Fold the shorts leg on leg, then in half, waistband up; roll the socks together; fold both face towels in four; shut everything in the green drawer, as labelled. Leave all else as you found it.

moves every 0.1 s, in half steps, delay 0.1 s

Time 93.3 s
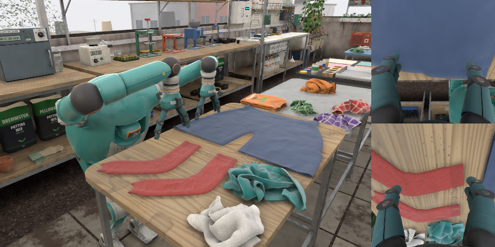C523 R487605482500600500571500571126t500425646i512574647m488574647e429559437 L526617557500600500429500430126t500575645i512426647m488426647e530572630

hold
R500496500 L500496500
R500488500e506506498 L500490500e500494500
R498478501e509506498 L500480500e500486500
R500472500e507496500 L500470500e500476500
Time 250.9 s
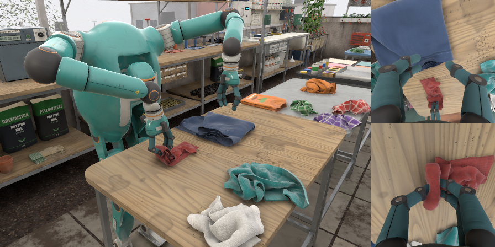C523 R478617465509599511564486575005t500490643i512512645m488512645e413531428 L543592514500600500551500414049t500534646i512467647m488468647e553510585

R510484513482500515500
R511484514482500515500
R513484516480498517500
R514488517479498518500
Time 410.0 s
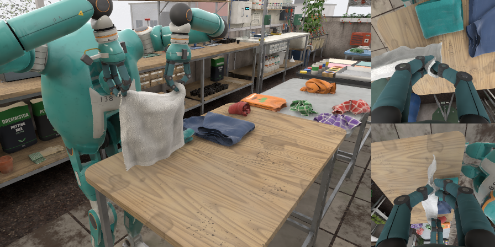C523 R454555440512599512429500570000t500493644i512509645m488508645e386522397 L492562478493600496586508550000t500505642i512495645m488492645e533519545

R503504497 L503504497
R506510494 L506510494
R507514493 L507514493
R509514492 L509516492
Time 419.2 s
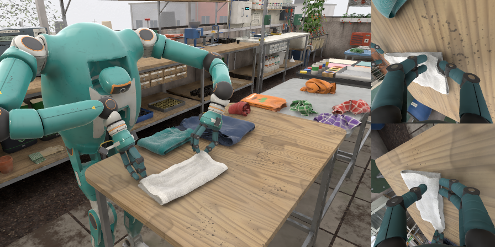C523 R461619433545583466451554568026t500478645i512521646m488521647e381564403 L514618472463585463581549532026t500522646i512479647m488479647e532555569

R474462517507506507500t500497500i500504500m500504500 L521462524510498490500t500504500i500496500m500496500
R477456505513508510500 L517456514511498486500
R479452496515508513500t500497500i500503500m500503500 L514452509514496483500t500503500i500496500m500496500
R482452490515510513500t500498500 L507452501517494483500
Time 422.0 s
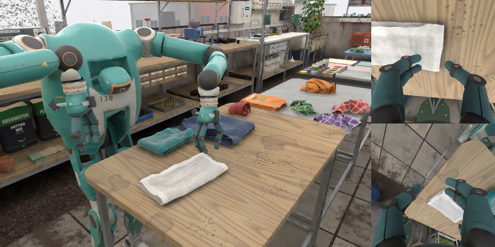C523 R428586421509599489505510599049t500467645i512532646m488532647e355536397 L519612459502597476578514561047t500533646i512468647m488469647e532549547

hold
hold
hold
hold
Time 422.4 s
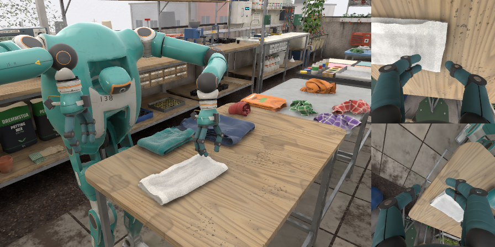C523 R427586421508599490508509599050t500466645i512532646m488533647e354536398 L519613458503597475577513562048t500533646i512468647m488469647e532550547

L500506500
L500516500
L500528500
R500500500 L500534500
L500538500e497512497
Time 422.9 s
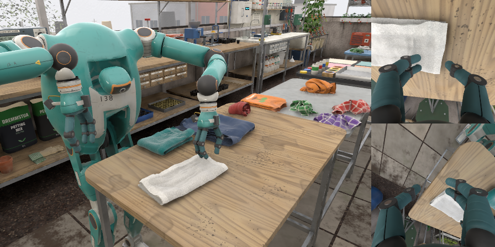C523 R427586421508599490508509599050t500466645i512532646m488533647e354536398 L519618458503597475577513562048t500533646i512468647m488469647e531552546

L500536500
L500528500
L500518500t500499500
L499512499t500496499i500503499m500503499
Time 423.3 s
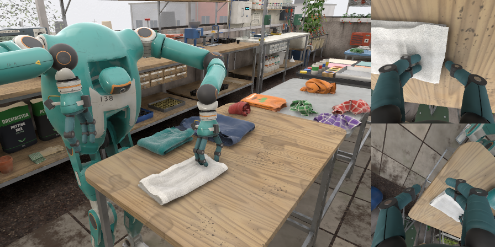C523 R427586421509599490508509599050t500466645i512532646m488533647e354536398 L519624458503597475577513562048t500533645i512468647m488469647e531554546

L496512499t500491499i500507499m500507499
L494510497500502503500t500483496i500513497m500513497
L493510496499502504500t500482495i500514497m500514497
L494508497t500477492i500520495m500518495
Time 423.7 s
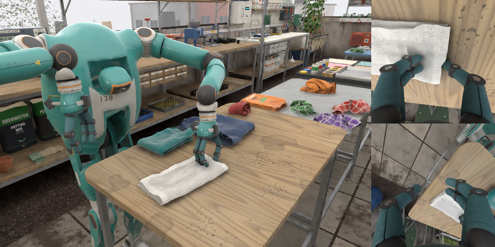C523 R426586421508599490508509599050t500466645i512532646m488533647e354536398 L519625457503597475577514562029t500522643i512474645m488477645e530555545

L497504500499500501500t500484495
L497504500499500501500t500492498i500512498m500509498
L499504499499500501500t500499501i500505500m500503500
L499504499499500501500t500503503i500501502m500500502
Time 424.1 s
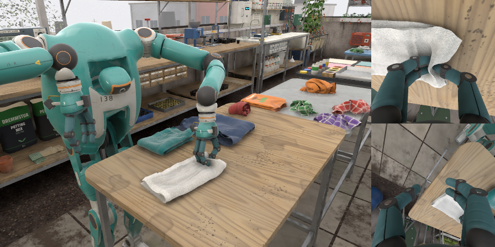C523 R426586421508599490508509599050t500466645i512532646m488533647e354536398 L518625457501596473577516561002t500507639i512488642m488489642e530555545

L499504499497500503500t500508505i500496503m500496503
L497504497t500511505i500493504m500493503
L496504499499502504500m500495503
L496506499499502504500t500503502i500496502m500499500
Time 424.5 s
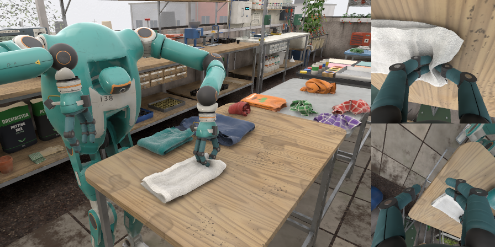C523 R426586421509599490508509599050t500466645i512532646m488533647e354536398 L517624456500596471577519561010t500512642i512487644m488485645e530556546

L499508499497500503500t500497500i500501500m500505499
L496508499496500504500t500489497i500507498m500512496
L494508497497502506500t500483492i500514495m500516494
L496506499497502506500t500483492i500515495m500515494
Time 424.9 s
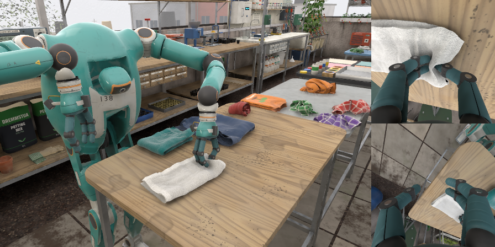C523 R426586421508599490508509599050t500466645i512532646m488533647e354536398 L516624456496595469577522560002t500508642i512488644m488489644e530556547

L496506499494502506500t500485492i500514495m500514494
L497506500494502506500
L497508500497502506500t500485492i500513495m500514494
hold
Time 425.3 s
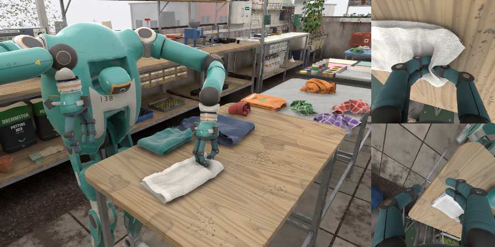C523 R427586421508599490508509599050t500466645i512532646m488533647e354536398 L516624455492594466577528558000t500506641i512491644m488491644e530557549

L497508500m500514494
L497508500501500499500
hold
hold
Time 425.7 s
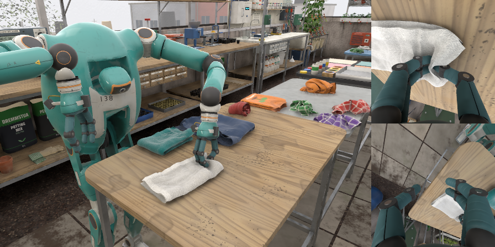C523 R426586421508599490508509599050t500466645i512532646m488533647e354536398 L516624455492594466577528557000t500506641i512492644m488491644e530557549

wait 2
L497500500501500499500
L496492499504498496500
L494482497506498494500m500514494
L494472494507498493500
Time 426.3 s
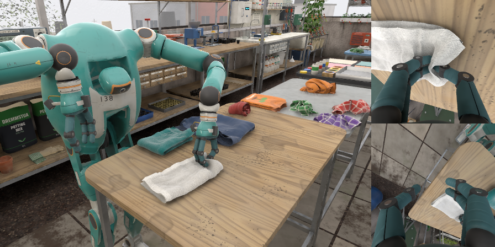C523 R427586421508599490508509599050t500466645i512532646m488533647e354536398 L515623455494594468577525559000t500506641i512492644m488491644e531556547

L490464490510498490500
L485460487510496487500t500484492
L480456483511496486500
L476454479513496485500
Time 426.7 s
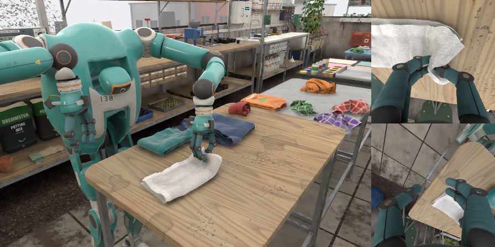C523 R427586421509599490508509599050t500466645i512532646m488533647e354536398 L513615453502597474577515562000t500506642i512492644m488491645e530551539

L469456474513496485500i500514494m500515493
L464462471514494486500t500484491
L464472468513496487500
L465480470510496490500
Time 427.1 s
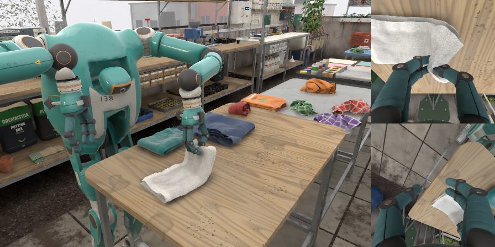C523 R427586421508599490508509599050t500466645i512532646m488533647e354536398 L506606447514598484576500565000t500506642i512492644m488491645e525545525

L471488476507498493500
L475492480504498493500
L480496483504498493500
L485498487
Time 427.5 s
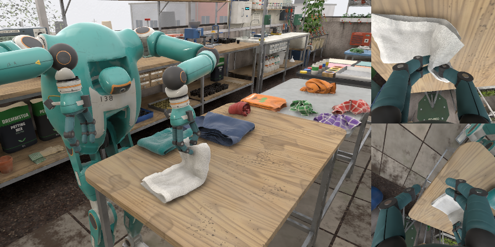C523 R427586421508599490508509599050t500466645i512532646m488533647e354536398 L500604442521597489574492566000t500506642i512492644m488491645e520543516

L492500494501500499500
L497502497
hold
hold
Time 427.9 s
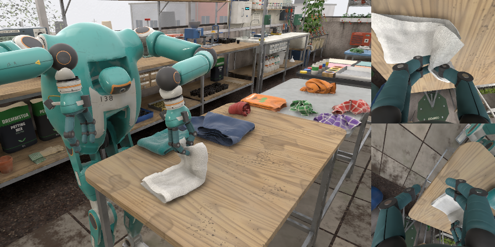C523 R427586421508599490508509599050t500466645i512532646m488533647e354536398 L499604441522597490574490566000t500506642i512492644m488491645e519543514

hold
hold
L496500496501500499500
L490500490503500497500
L485502487504500496500
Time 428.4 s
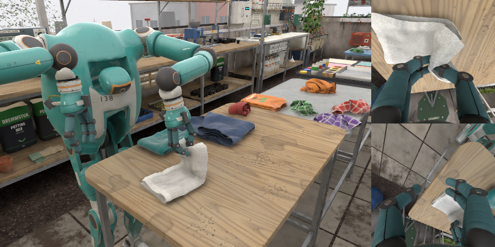C523 R427586421508599490508509599050t500466645i512532646m488533647e354536398 L498604440523597491574489566000t500506642i512492644m488491645e518543513

L480504486506500494500
L478506480509498494500m500515493
L473508476509498494500
L469512474509500492500
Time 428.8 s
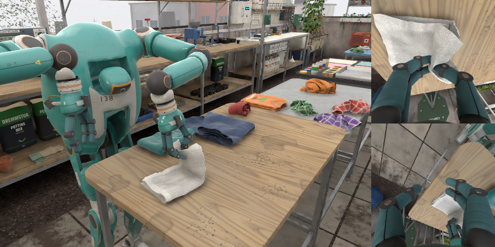C523 R427586421508599490508509599050t500466645i512532646m488533647e354536398 L493605436527596497573482566000t500506642i512492644m488491645e511543505

L466516474510500490500
L464522471510500490500
L465526470509500492500
L466530474509500492500
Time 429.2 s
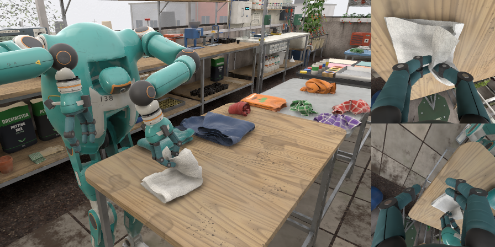C523 R427586421508599490508509599050t500466645i512532646m488533647e354536398 L486610430533594504571472564000t500506642i512492644m488492645e499545495

L471532478509500492500t500483491
L476530481507500493500m500515493
L480528486504498493500
L485526490503498494500
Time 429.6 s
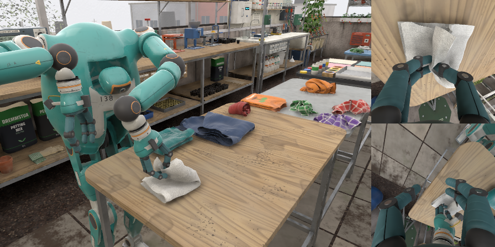C523 R427586421508599490508509599050t500466645i512532646m488533647e354536398 L480616426539592509569464563000t500506642i512492644m488491645e486548489

L489522491503500497500i500514494
L492518494503500497500m500516493
L494514497
L496508499
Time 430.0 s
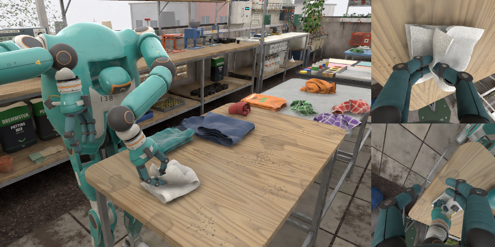C523 R427586421508599490508509599050t500466645i512532646m488533647e354536398 L478620425541591511568462563000t500506642i512492645m488492645e480550487

Li500515493
Lt500482490
hold
Lt500484491i500513494m500515493
Lt500486492i500512495m500513494
Lt500487494i500511496m500512495
L500500497499500501500t500491496i500508497m500509497
Lt500501500i500499500m500500499
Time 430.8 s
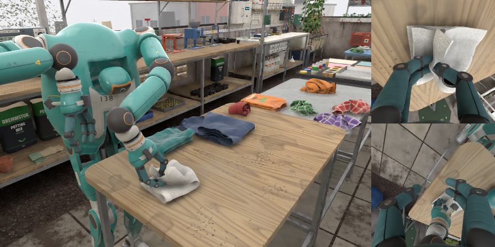C523 R427586421508599490508509599050t500466645i512532646m488533647e354536398 L478621424540591511568462563000t500506643i512492645m488492645e480550487

L499500499499500501500t500508502i500494501m500495501
L497502497497500503500t500510503i500493502m500493501
L494500494t500514502i500489501m500490501
L493500493497502503500t500508501i500494501m500494501
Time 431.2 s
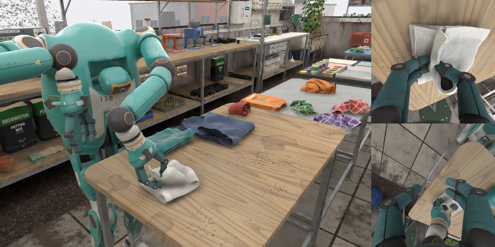C523 R427586421508599490508509599050t500466645i512532646m488533647e354536398 L477621424539592510569464563014t500516645i512485646m488485646e480550487

L489500489496502504500t500507500i500493500m500493500
L486498486493502507500t500503500m500496500
L476494479490502510500t500503500i500496500m500496500
L471492473487504510500t500502500i500497500m500497500
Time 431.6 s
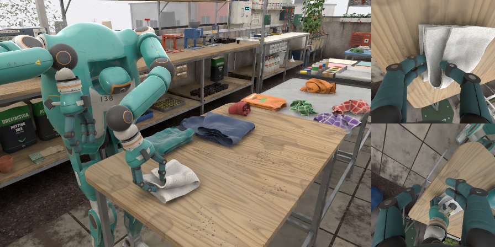C523 R427586421508599490508509599050t500466645i512532646m488533647e354536398 L474620420534594504571471564027t500523646i512479647m488479647e480550487

L473488476487504510500t500502500
L480480486487504510500t500503500i500497500m500497500
L487466496489502511500t500502500i500498500
L490452504490504513500t500503500i500497500m500497500
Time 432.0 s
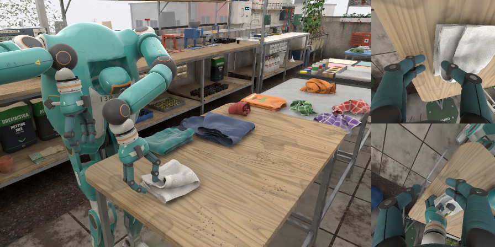C523 R427586421508599490508509599050t500466645i512532646m488533647e354536398 L469615417527596494575483564033t500526646i512476647m488476647e484548488

L493448510491504511500
L497450514493506510500t500504500i500496500m500496500
L504454524496508510500
L515458536498508510500t500503500i500496500m500496500
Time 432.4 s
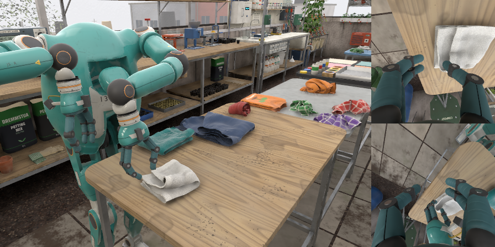C523 R426586421509599490508509599050t500466645i512532646m488533647e354536398 L468604420519598488579493561040t500529646i512472647m488472647e495544492

L522464543499506507500t500503500i500497500m500497500
L524468544499506507500t500503500i500497500m500497500
L522472543500506506500
L521476538500506506500t500503500i500497500m500497500
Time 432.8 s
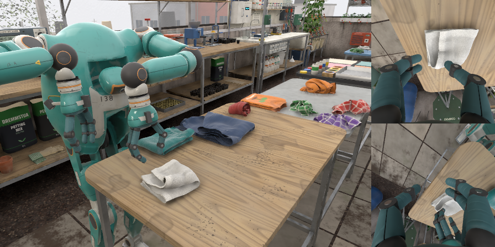C523 R427586421509599490508509599050t500466645i512532646m488533647e354536398 L473597429513598486582497557046t500532646i512469647m488469647e507542500

L519480534499504504500t500502500m500498500
L517482528500502503500
L508490517501502501500
L503496506
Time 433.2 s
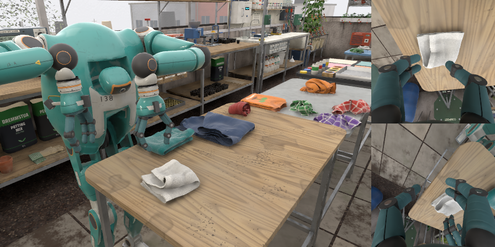C523 R427586421508599490508509599050t500466645i512532646m488533647e354536398 L476593435510598485583500555050t500534646i512467647m488467647e513541506

L500500500
hold
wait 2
R508502500i500501500 L508496509500502500500
R517502500501502501500t500499500m500501500 L517494520501506501500
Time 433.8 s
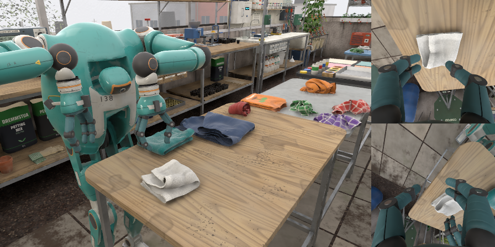C523 R427586421508599490508509599050t500466645i512532646m488533647e354536397 L476593436510598485584500555050t500534646i512467647m488467647e514540507

R523504503 L522492529503508503500
R525504503500502503500t500498500i500502500 L525490531503510503500
R530506505m500501500 L528488534503512500500e528486534
R534506503501504501500t500498500i500502500m500502500 L532488541503512500500
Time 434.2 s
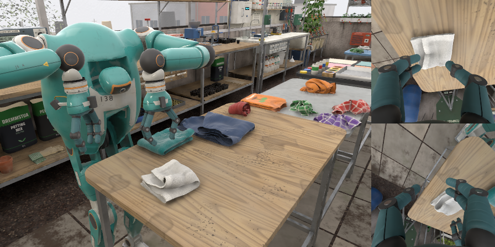C523 R432587421507599491510509599052t500465645i512534646m488534647e362539396 L481591442508599486587500549050t500534646i512467647m488467647e519539513

R540508503 L538486550504514501500
R548510506501504501500t500498500i500502500m500503500 L543486556506516503500
R554512506501504501500i500502500 L545484560506520503500
R558514508501504501500t500497500i500503500m500503500 L544484566506522503500
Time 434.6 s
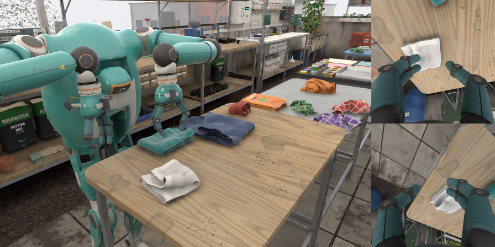C523 R441589422505600492512507599055t500463645i512535646m488536647e373543396 L490588453506599488592499539050t500534646i512467647m488467647e527537526

R562516509503504503500 L544486568507524501500
R565516509503506503500i500503500m500502500 L544490571507528501500
R566518511501506501500 L543494573507532501500
R568520512501504501500t500499500 L543492573506536500500
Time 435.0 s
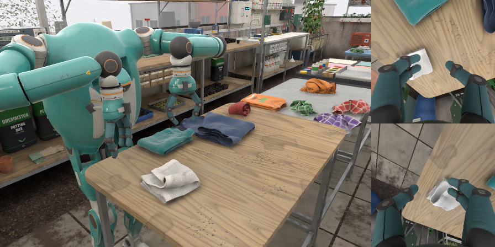C523 R455593424503600494516506599060t500461645i512538646m488538647e388546399 L500585468502600492598499519050t500534646i512467647m488467647e533535542

R565522512500502503500 L539494571506536500500
R564522511499504501500 L535494570506534500500
R559524512 L529496564506532500500
R556522512500502500500 L525496560506530500500
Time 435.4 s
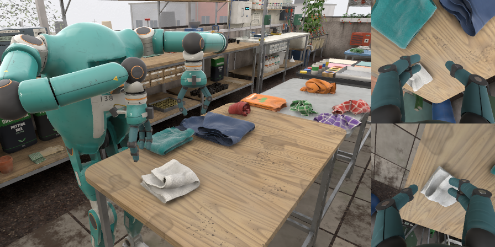C523 R470597426501600494519506598061t500460645i512539646m488538647e402549404 L508584484501600495600499493050t500534646i512467647m488467647e535532559

R549522510501502501500 L521496553504528499500
R547520510 L518498547504526499500
R539518509500502500500 L512500538504522501500
R532516507 L511498534503518500500
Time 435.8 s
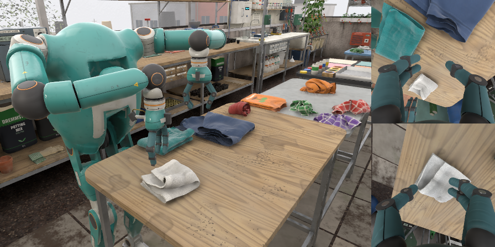C523 R480602429500600494520505598061t500460645i512539646m488538647e412550409 L512584495500600497596499472050t500534646i512467647m488467647e535530569

R527512507500502500500 L508498528503514500500
R523510506 L505500523503512500500
R521510504 L504500518503512500500
R517510503500502500500 L504500516501510499500
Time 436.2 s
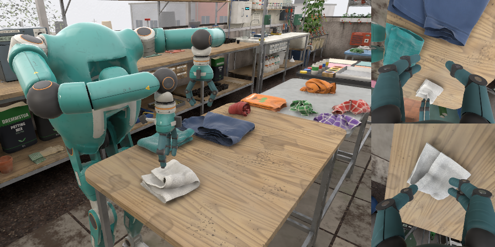C523 R486605430499600495521505598061t500460645i512539646m488538647e416551412 L514583501500600499592499462050t500534646i512467647m488467647e534529574

R508506503 L501500510
L500500503500502500500
L500500500
R500500500
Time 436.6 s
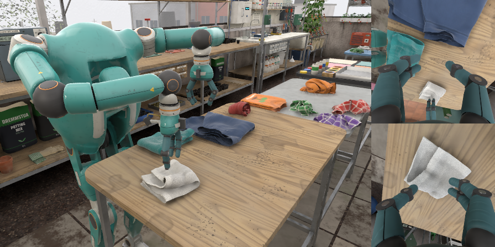C523 R488606431499600495522506597061t500460645i512539646m488538647e417551413 L514583503501600499591499458050t500534646i512467647m488467647e534528576

hold
R500508500
R500516500
R500524500499500501500
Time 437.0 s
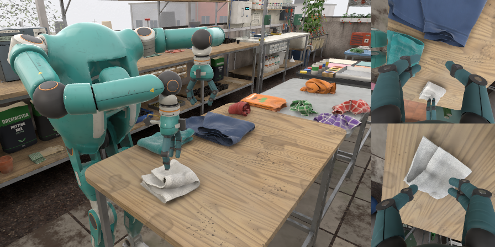C523 R488608431499600495522505597061t500460645i512539646m488538647e417552413 L514583503501600500591499458050t500534646i512467647m488467647e534528576

R500528500t500499500m500501500
R500532500497500500500
R501534499t500497500i500503500m500504500
R500534497501500499500t500497500
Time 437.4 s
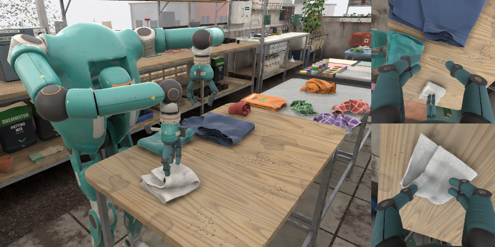C523 R488615430499600493522507597063t500459645i512539646m488539647e417555414 L514583503501600500591499458050t500534646i512467647m488467647e534528576

R500532497506500497500t500496500i500504500m500504500
R499526496507500499500t500496500i500504500m500504500
R499520493t500496500i500504500
R499514493504500499500t500497500i500504500m500503500
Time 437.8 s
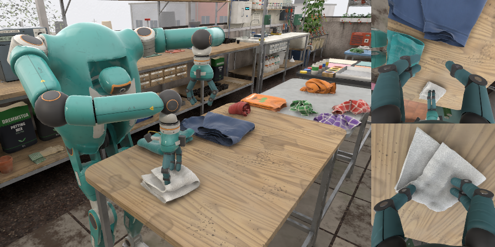C523 R488620430500600497522503598072t500455645i512544646m488544647e416559415 L514583503501600500591499458050t500534646i512467647m488467647e534528576

R500510494504500499500t500497500i500503500m500503500
R499506496
R499502496
R500502497501500499500
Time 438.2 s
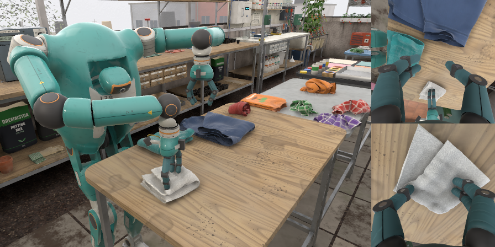C523 R488622429500600499522501598077t500452645i512547646m488547647e415559414 L514583503501600499591499458050t500534646i512467647m488467647e534528576

hold
Ri500501500
hold
R500500500501500501500t500497500i500503500m500503499
R499494499513498499500t500496500i500504500m500504499
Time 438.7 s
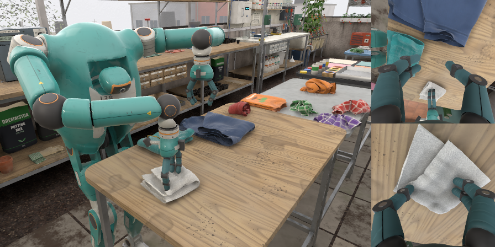C523 R488622429501600500522500598078t500452645i512547646m488547647e415560414 L514583503501600500591499458050t500534646i512467647m488467647e534528576

R499488501526498495500t500494500i500505500m500506499
R499486504530498493500t500488500i500509500m500509500
R501486507528498495500t500494500i500503500m500503500
R503490511t500490500i500509500m500508501
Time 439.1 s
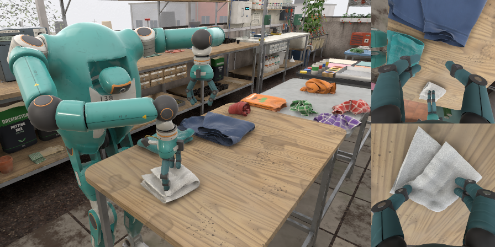C523 R487619430504598517520482596094t500444646i512554647m488554646e411561413 L514583503501600500591499458050t500534646i512467647m488467647e534528576

R504496516501500499500t500498500i500502500m500501500
R504502516492500500500t500490499i500509500m500509500
R503506511487500501500t500498500i500502500m500502500
R501508507486500503500t500493499i500507500m500507500
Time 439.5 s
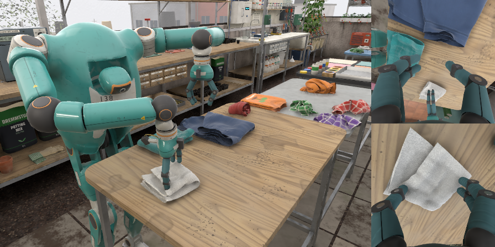C523 R488619432505598518520482596107t500436645i512560647m488560647e412561413 L514583503501600500591499458050t500534646i512467647m488467647e534528576

R500508503484500504500t500501500i500501500m500502500
R499506499489496503500i500501500m500501500
R496504496496494501500t500506500i500496500m500496500
R493502493499492501500t500511501i500495501m500494501
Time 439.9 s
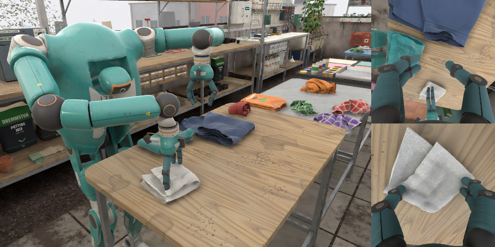C523 R488620433502600509518491598110t500435645i512563647m488563647e414561414 L514583503501600500591499458050t500534646i512467647m488467647e534528576

R493502493499490501500t500521502i500487502m500487502
R494502494497488500500t500529500i500480502m500480502
R494502494497490500500t500525499i500481501m500481501
R494502494497490500500t500518497i500485499m500484499
